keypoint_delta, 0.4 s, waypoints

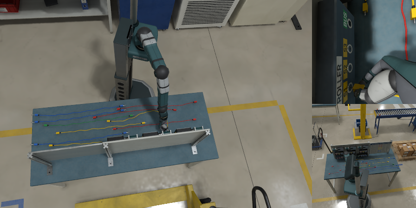R 307 1849 488, 64 34 -69, -49 87 -2, 2, tips 16 35 124, 16 59 125, 7 45 62. Base. Camera 2802, 10 92 37, 99 -11 0

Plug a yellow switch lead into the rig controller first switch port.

R502498494496505500500498501t504532484i506469483m500500500 B500500500
